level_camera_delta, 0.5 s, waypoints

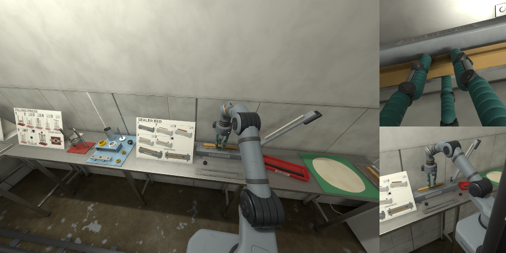R 216 680 624, 0 100 0, -93 0 -38, 36. Camera 776, 0 63 78, 100 0 0

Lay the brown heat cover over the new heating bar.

R500507499500499500495
